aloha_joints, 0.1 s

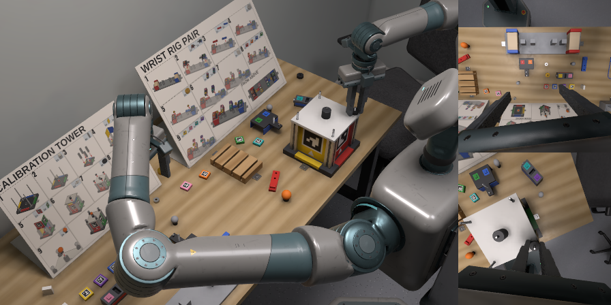R joints 114 58 -101 132 105 -89 -82, 439 -272 160, 0 0 -100, -42 -91 0, 25. L joints 123 62 -103 102 108 -102 56, 541 419 258, 0 0 -100, -29 96 0, 128. Torso joints 607. Base. Camera -248 848 1275, 53 -46 -71, -68 -73 -3
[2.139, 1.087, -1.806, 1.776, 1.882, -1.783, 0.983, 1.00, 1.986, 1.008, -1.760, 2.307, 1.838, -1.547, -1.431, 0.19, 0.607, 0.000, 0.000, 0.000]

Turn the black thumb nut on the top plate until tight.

[2.139, 1.087, -1.806, 1.776, 1.882, -1.782, 0.983, 1.00, 2.024, 1.003, -1.808, 2.307, 1.846, -1.519, -0.802, 0.10, 0.607, 0.000, 0.000, 0.000]
